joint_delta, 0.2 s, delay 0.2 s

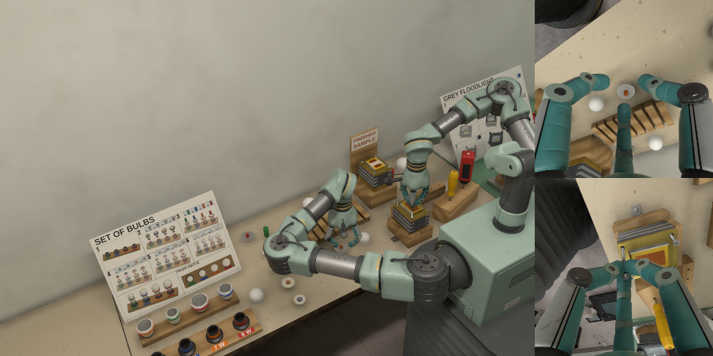R joints 116 20 -112 115 -96 83 -72, 412 -56 192, 0 0 -100, 70 -71 0, 0, tips 0 -6 146, 7 4 147, -8 5 146. L joints 83 45 -78 119 -133 122 121, 429 202 149, 0 0 -100, 0 100 0, 38, tips 0 27 147, 23 -14 147, -24 -13 147. Torso joints 348. Base. Camera -520 794 1344, 72 -28 -63, -44 -89 -12

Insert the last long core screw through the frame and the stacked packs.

R491496497507490492517500t500505498i491496494m508496496 Lt500500500i500500500m500500500 B500500500
